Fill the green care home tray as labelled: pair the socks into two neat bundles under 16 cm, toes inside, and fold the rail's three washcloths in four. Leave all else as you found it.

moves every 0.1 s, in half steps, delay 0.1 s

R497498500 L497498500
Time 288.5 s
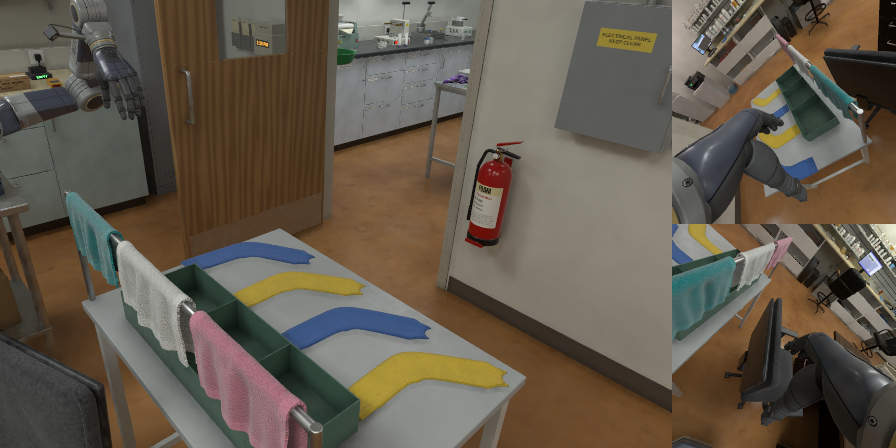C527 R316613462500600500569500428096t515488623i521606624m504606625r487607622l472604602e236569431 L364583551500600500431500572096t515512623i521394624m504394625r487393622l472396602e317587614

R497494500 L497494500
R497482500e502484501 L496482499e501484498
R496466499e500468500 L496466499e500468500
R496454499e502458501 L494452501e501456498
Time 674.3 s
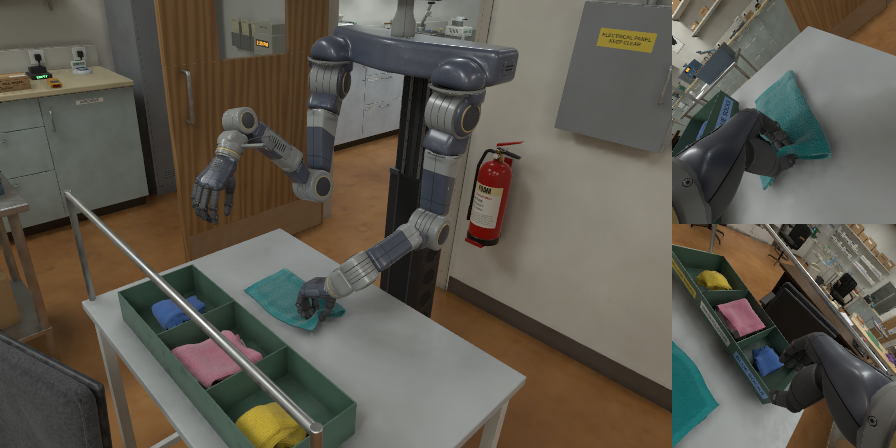C527 R430637522497600492464491407043t515518624i521576625m504576625r488576621l473578609e484641582 L492693501493600506573510432011t515466625i521441626m504440626r487443622l473442609e561649535

Lm500506499r500506500l500506500
L499506504t500494498i499503499m500501499r500503499l500503500
L499506504t501485496i499507498m500502498l500500499
L499506504t502478493i499511497m500504498l500499500
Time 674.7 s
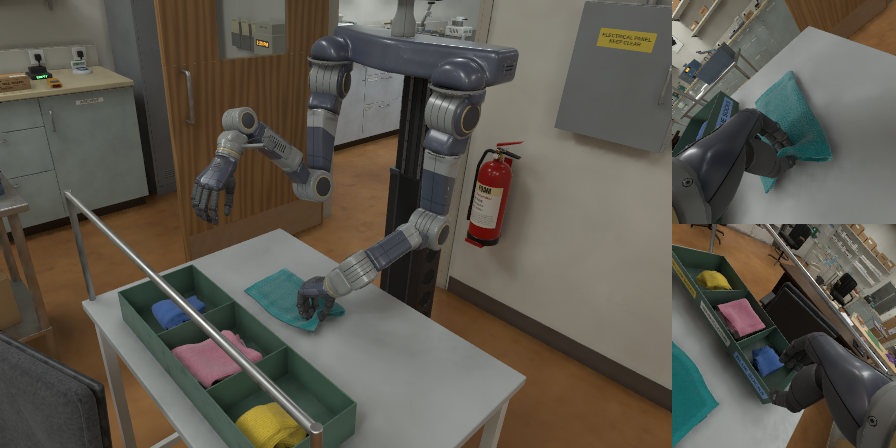C527 R430637522497600492464491407043t515518624i521576625m504576625r488576621l473578609e484641582 L491693502493600506573509432010t515468625i521443626m504443626r487449622l473449610e561649535

Lt503473490i499513495m500506498
hold
hold
L502500504
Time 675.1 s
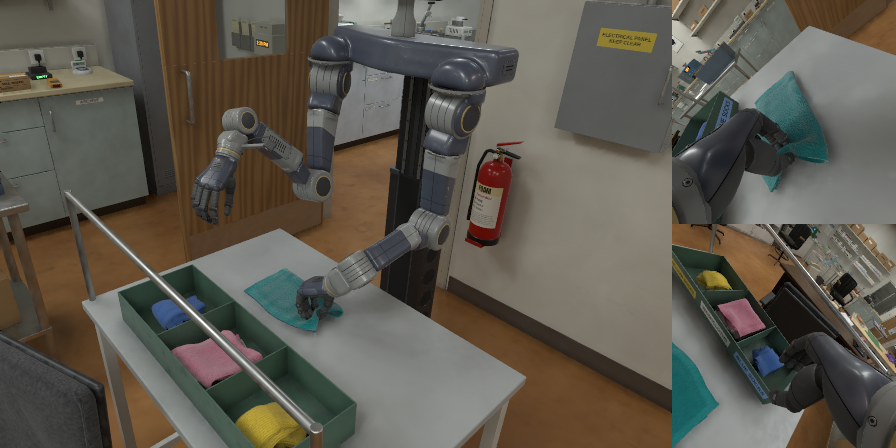C527 R430637522497600492464491407043t515518624i521576625m504576625r488576621l473578609e484641582 L491694502493600506573509432004t516463625i521444626m504444625r487449621l473448610e561649535

L501494506
L498486506
L497476508
L496472509
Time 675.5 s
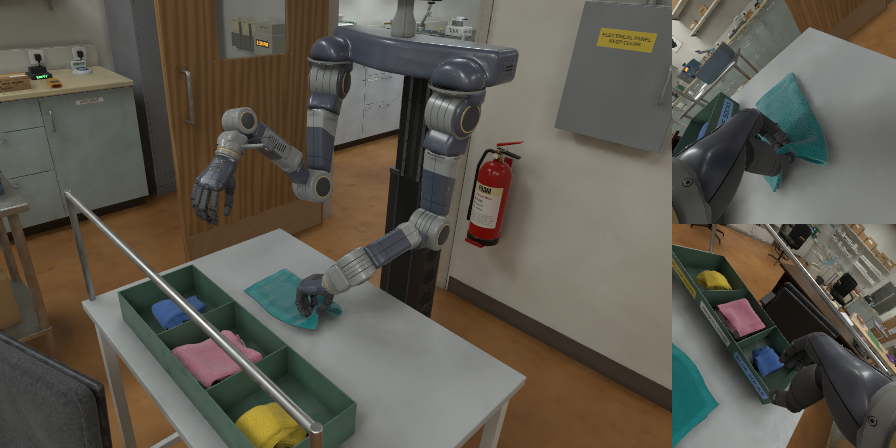C527 R430637522497600492464491407043t515518624i521576625m504576625r488576621l473578609e484641582 L491692503494600506573509432004t515462624i521444626m504444625r487449621l473448610e561649535

L496472509
L495474506
L495474506
L495480506
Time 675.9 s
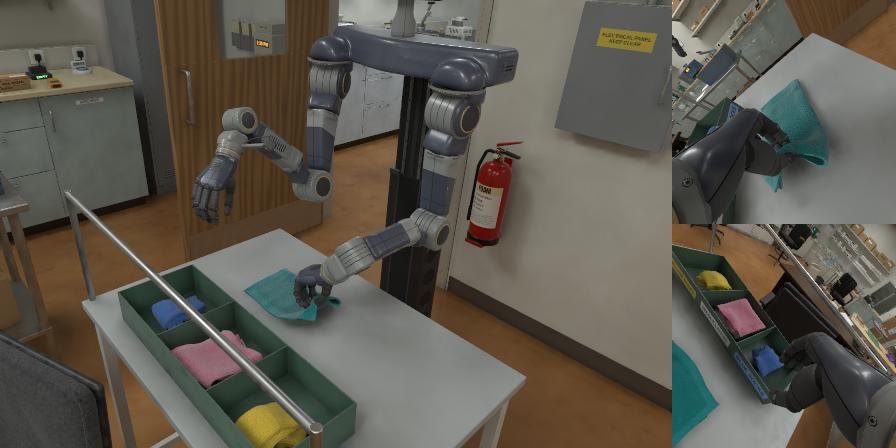C527 R430637522497600492464491407043t515518624i521576625m504576625r488576621l473578609e484641582 L489685504494600506573509432004t515462624i521444626m504444625r487449621l473448610e560649535

L496486505
hold
L500496503
hold
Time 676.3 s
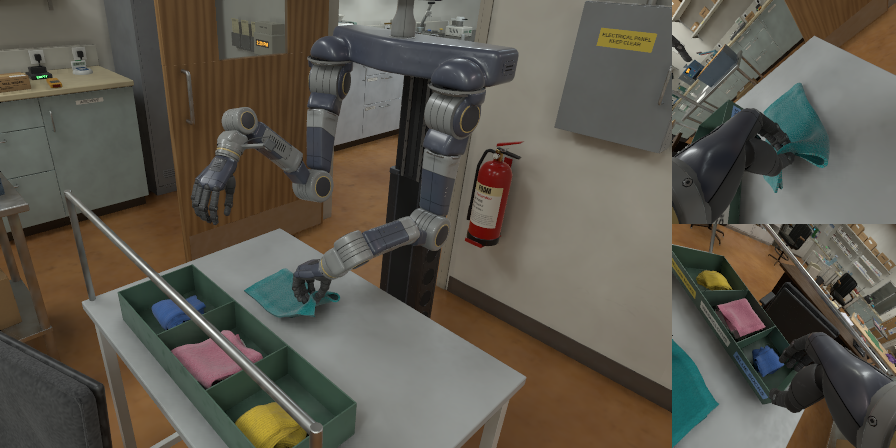C527 R430637522497600492464491407043t515518624i521576625m504576625r488576621l473578609e484641582 L489683505494600506573509432004t515462624i521444626m504444625r487449621l473448610e560649535

hold
L500496503
L498490503500496500500
L492478507500492500500
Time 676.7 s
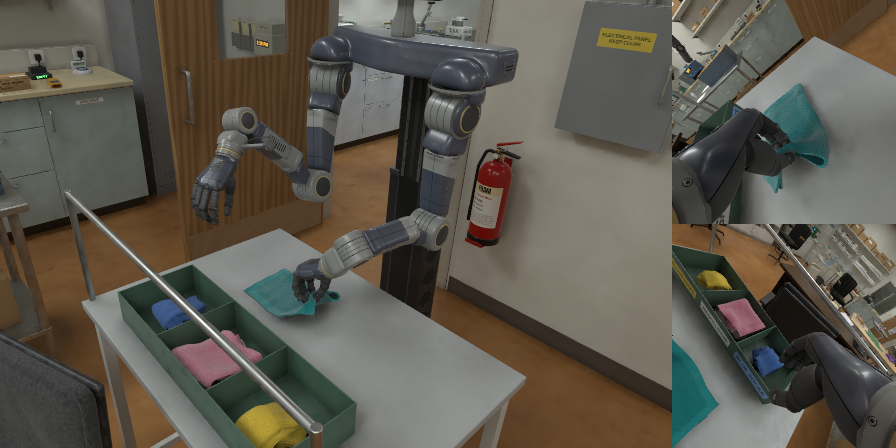C527 R430637522497600492464491407043t515518624i521576625m504576625r488576621l473578609e484641582 L489683505494600506573509432004t515462624i521444626m504444625r487449621l473448610e560649535

L488466509500488503500
L484454511500482503500
L480446513503476502500
L480440510503472502500
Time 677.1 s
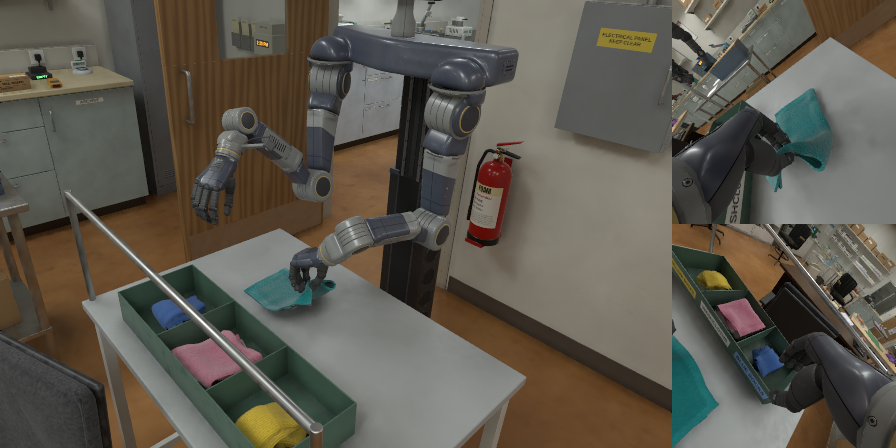C527 R430637522497600492464491407043t515518624i521576625m504576625r488576621l473578609e484641582 L485675507492599506580510441004t515462624i521444626m504444625r487449621l473448610e561649535

L482440504502470504500
L487444500500470503500
L488448499500470500500
L490452497500468500500
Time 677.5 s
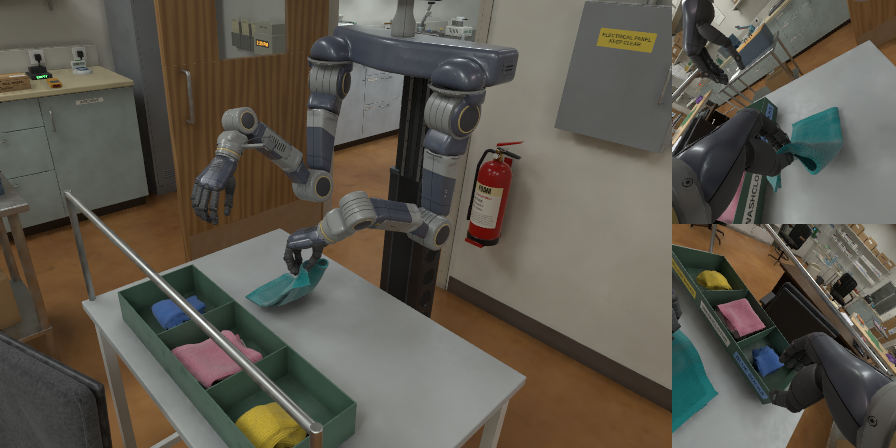C527 R430637522497600492464491407043t515518624i521576625m504576625r488576621l473578609e484641582 L481662507489599505591512461003t514462624i521444626m504444625r487449621l473448610e561649536

L491454496500468500500
L489458494500468500500
L489458494500468500500
L490460493500468500500
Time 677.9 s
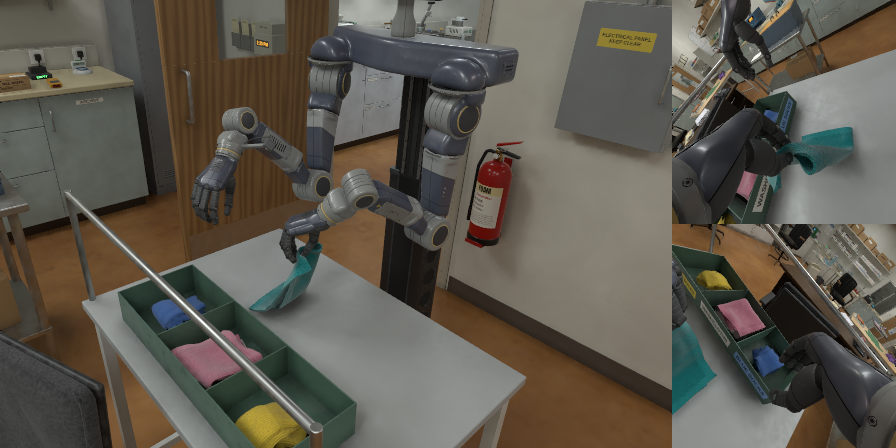C527 R430637522497600492464491407043t515518624i521576625m504576625r488576621l473578609e484641582 L478651506488599502598512487003t513462624i521444626m504444625r487449621l473448610e560648535

L490462493500468500500
L489462492500468500500
L489460492498468499500
L490460487500468497500
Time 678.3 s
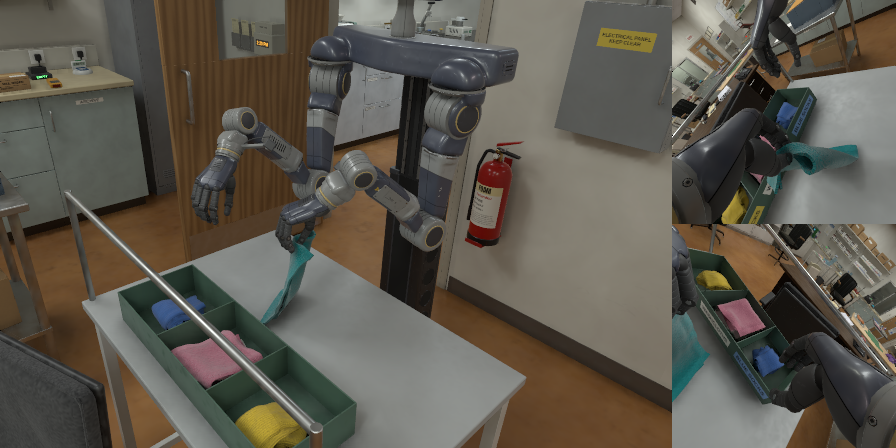C527 R430637522497600492464491407043t515518624i521576625m504576625r488576621l473578609e484641582 L476644504488599500599512508003t512462624i521444626m504443625r487449621l473448610e557648534

L492460484501468498500
L492462481501468496500
L493462480501468496500
L494464475500468497500
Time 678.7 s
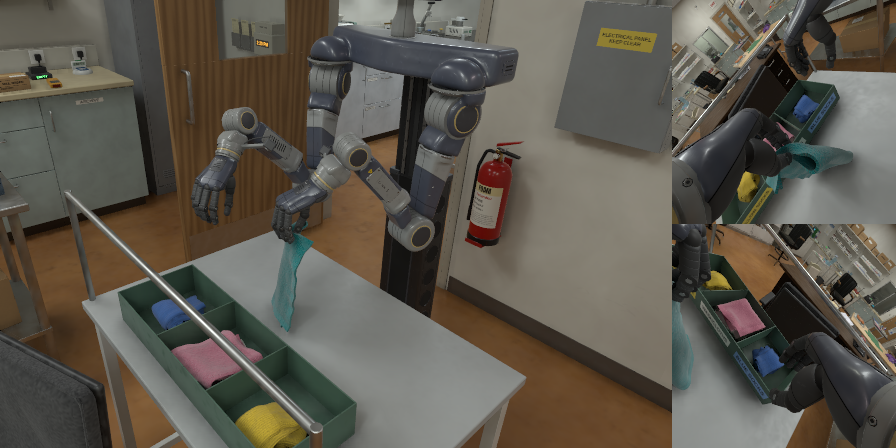C527 R430637522497600492464491407043t515518624i521576625m504576625r488576621l473578609e484641582 L474636500491600497594509532003t511462624i521444626m504443625r487449621l473448610e549646530

L493470472500468497500
L494476468502470497500
L495480466504470495500
L497484460502472494500e460482490
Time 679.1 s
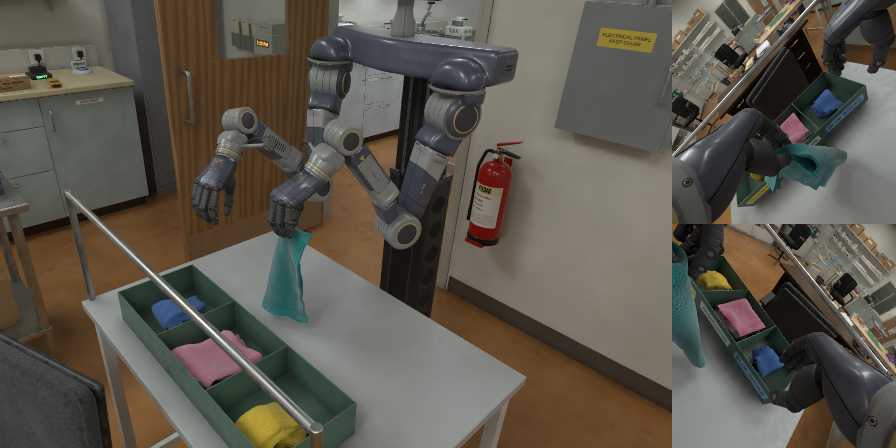C527 R430637522497600492464491407043t515518624i521576625m504576625r488576621l473578609e484641582 L473630493494600497584507553003t511462624i521444626m504443625r487449621l473448610e540643527

L498486459502476494500
L500490463502482497500
L503494470501486498500
L503498482501490498500
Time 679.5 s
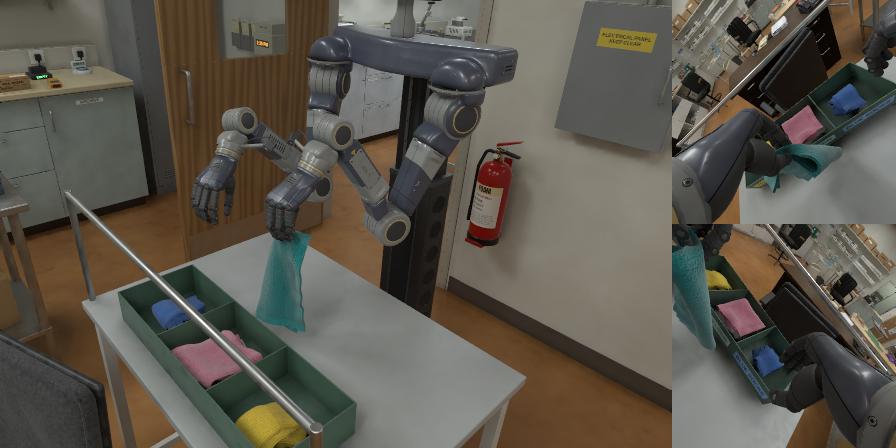C527 R430637522497600492464491407043t515518624i521576625m504576625r488576621l473578609e484641582 L472627484498600498575503566003t511462624i521444626m504443625r487449621l473448610e532639524

L503498490
L502498497500498500500
hold
hold
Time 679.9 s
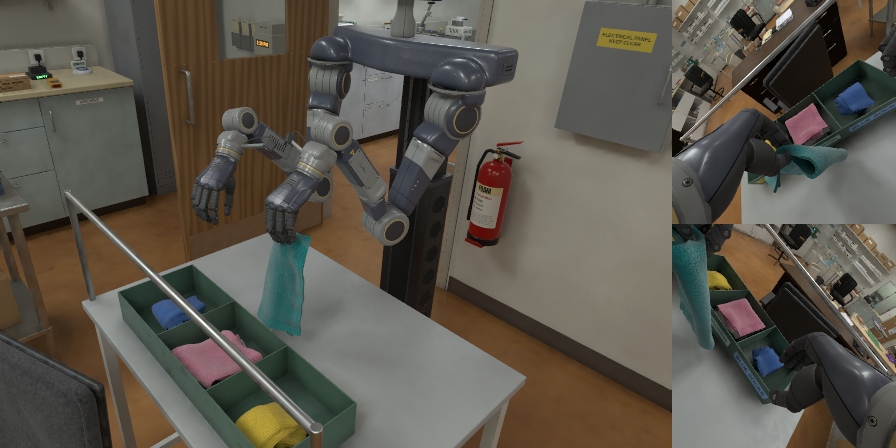C527 R430637522497600492464491407043t515518624i521576625m504576625r488576621l473578609e484641582 L472627482499600499572502569002t511461624i521445625m504443625r487449621l473448610e531639523

hold
hold
hold
hold
